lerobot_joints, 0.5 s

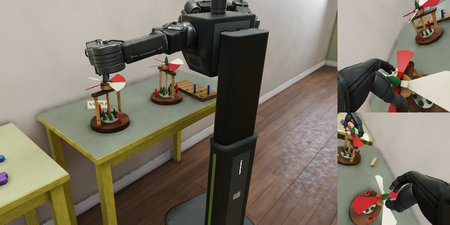R joints 101 43 -89 128 75 -66 49, 428 -33 1203, 0 0 -100, 75 66 0, 25, tips 13 20 104, 20 58 105, 5 59 105, -9 33 55, -18 33 49. L joints 101 109 -109 125 91 -48 -15, 370 398 1084, 1 0 -100, -88 47 -1, 70, tips 13 2 105, 20 -80 105, 6 -80 105, -8 -34 55, -18 -33 50. Torso joints 854. Base. Camera -841 836 1521, 75 -50 -44, -55 -83 0
{"right_j1.pos": 101.4, "right_j2.pos": 42.6, "right_j3.pos": -88.8, "right_j4.pos": 127.8, "right_j5.pos": 74.8, "right_j6.pos": -65.7, "right_j7.pos": 49.5, "right_grip.pos": 32, "right_thumb_x.pos": 12.5, "right_thumb_y.pos": 20.5, "right_thumb_z.pos": 104.1, "right_index_x.pos": 19.7, "right_index_y.pos": 58.2, "right_index_z.pos": 105.3, "right_middle_x.pos": 5.3, "right_middle_y.pos": 58.8, "right_middle_z.pos": 104.8, "right_ring_x.pos": -8.6, "right_ring_y.pos": 33.4, "right_ring_z.pos": 55.3, "right_little_x.pos": -17.7, "right_little_y.pos": 33.2, "right_little_z.pos": 49.5, "left_j1.pos": 100.8, "left_j2.pos": 108.7, "left_j3.pos": -109.1, "left_j4.pos": 124.6, "left_j5.pos": 91.0, "left_j6.pos": -47.8, "left_j7.pos": -14.8, "left_grip.pos": 87, "left_thumb_x.pos": 12.5, "left_thumb_y.pos": 2.2, "left_thumb_z.pos": 104.5, "left_index_x.pos": 20.4, "left_index_y.pos": -80.3, "left_index_z.pos": 105.3, "left_middle_x.pos": 5.7, "left_middle_y.pos": -80.0, "left_middle_z.pos": 104.9, "left_ring_x.pos": -8.4, "left_ring_y.pos": -33.7, "left_ring_z.pos": 55.4, "left_little_x.pos": -18.0, "left_little_y.pos": -33.0, "left_little_z.pos": 50.2, "t1.pos": 854.5, "forward.pos": 0.0, "left.pos": 0.0, "turn_left.pos": 0.0}

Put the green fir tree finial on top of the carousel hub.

{"right_j1.pos": 101.3, "right_j2.pos": 42.6, "right_j3.pos": -88.9, "right_j4.pos": 127.9, "right_j5.pos": 74.4, "right_j6.pos": -65.6, "right_j7.pos": 49.6, "right_grip.pos": 32, "right_thumb_x.pos": 12.5, "right_thumb_y.pos": 20.4, "right_thumb_z.pos": 104.0, "right_index_x.pos": 19.8, "right_index_y.pos": 58.2, "right_index_z.pos": 105.3, "right_middle_x.pos": 5.3, "right_middle_y.pos": 58.8, "right_middle_z.pos": 104.8, "right_ring_x.pos": -8.6, "right_ring_y.pos": 33.4, "right_ring_z.pos": 55.3, "right_little_x.pos": -17.4, "right_little_y.pos": 33.2, "right_little_z.pos": 49.6, "left_j1.pos": 106.4, "left_j2.pos": 116.8, "left_j3.pos": -96.6, "left_j4.pos": 130.6, "left_j5.pos": 101.0, "left_j6.pos": -64.8, "left_j7.pos": -18.5, "left_grip.pos": 73, "left_thumb_x.pos": 12.7, "left_thumb_y.pos": -6.5, "left_thumb_z.pos": 104.6, "left_index_x.pos": 19.7, "left_index_y.pos": -74.5, "left_index_z.pos": 105.3, "left_middle_x.pos": 5.7, "left_middle_y.pos": -74.6, "left_middle_z.pos": 104.9, "left_ring_x.pos": -8.4, "left_ring_y.pos": -33.7, "left_ring_z.pos": 54.4, "left_little_x.pos": -17.4, "left_little_y.pos": -33.2, "left_little_z.pos": 49.6, "t1.pos": 856.2, "forward.pos": -0.1, "left.pos": 0.0, "turn_left.pos": 0.0}
